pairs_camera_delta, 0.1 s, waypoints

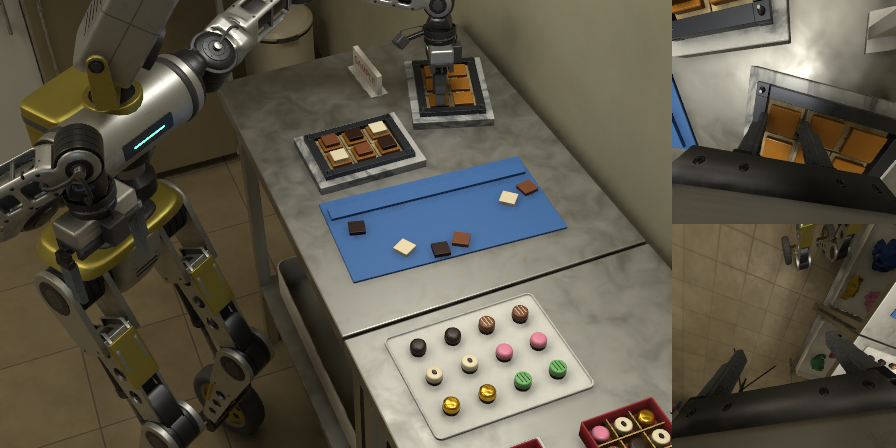R -316 62 1426, 4 72 69, 59 -58 57, 110. L 218 -273 2139, 5 84 54, -3 -54 84, 44. Base. Camera 1329, -4 -72 -69

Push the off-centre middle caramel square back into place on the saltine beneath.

R: position x=+1 y=+0 z=+0 | L: position x=+0 y=-7 z=-5 rotation rx=+0.4 ry=-0.1 rz=+0.1 grip=+1 | base forward=+0 left=+0 turn_left=+0.0
